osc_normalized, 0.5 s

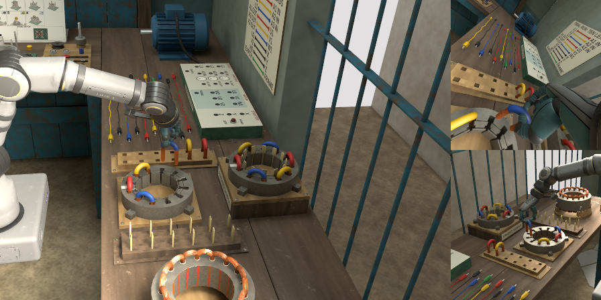R 520 69 937, 0 0 -100, 56 83 0, 3, tips 15 27 90, 16 48 92, 6 37 53. Base. Camera 373 -1055 1637, 22 82 -53, 97 -21 7

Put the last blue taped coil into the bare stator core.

[-0.003, 0.000, -0.044, 0.000, -0.001, 0.024, 1.00, 0.000, 0.000, 0.000, 0.000, 0.000, 0.000, 0.000, 0.000, 0.000, 0.000, 0.000, 0.000]
